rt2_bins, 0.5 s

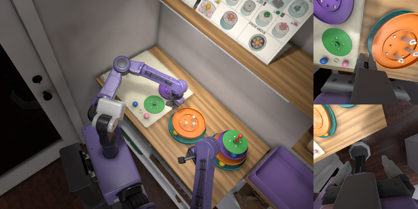R 371 -206 366, 0 0 -100, 0 -100 0, 94. L 520 217 141, -1 0 -100, 26 -96 -1, 15. Base. Camera 5 -383 1367, 29 45 -84, 90 -43 8

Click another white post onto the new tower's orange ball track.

0 128 128 128 128 128 128 0 161 81 117 128 128 128 255 128 128 128
